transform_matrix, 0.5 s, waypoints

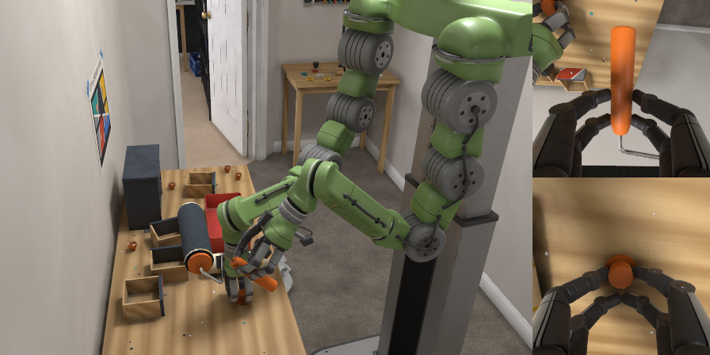R 497 2 20, -1 0 -100, 1 100 0, 27, tips 18 -22 146, 18 21 147, -18 7 143, -18 -7 143. L 519 160 240, 61 -5 -79, 9 100 0, 21, tips 18 19 146, 18 -18 146, -18 -18 146, -18 19 146. Base. Camera 763 1011 938, -28 -83 -48, -95 31 1
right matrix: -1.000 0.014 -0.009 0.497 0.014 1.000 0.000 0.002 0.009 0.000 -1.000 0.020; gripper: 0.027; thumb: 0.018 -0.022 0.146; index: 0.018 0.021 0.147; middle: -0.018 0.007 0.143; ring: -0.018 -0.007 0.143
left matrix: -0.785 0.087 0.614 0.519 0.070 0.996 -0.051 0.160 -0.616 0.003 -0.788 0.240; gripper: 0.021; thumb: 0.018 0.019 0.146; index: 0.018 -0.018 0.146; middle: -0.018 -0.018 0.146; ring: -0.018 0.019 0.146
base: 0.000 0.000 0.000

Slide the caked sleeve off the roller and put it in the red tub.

right matrix: -0.992 0.119 0.027 0.502 0.119 0.993 0.000 -0.009 -0.027 0.003 -1.000 0.083; gripper: 0.062; thumb: 0.018 -0.042 0.147; index: 0.018 0.040 0.147; middle: -0.018 0.037 0.146; ring: -0.018 -0.038 0.147
left matrix: -0.780 0.087 0.619 0.519 0.070 0.996 -0.051 0.160 -0.622 0.003 -0.783 0.241; gripper: 0.006; thumb: 0.018 -0.005 0.136; index: 0.019 0.015 0.130; middle: -0.017 0.019 0.123; ring: -0.017 -0.018 0.125
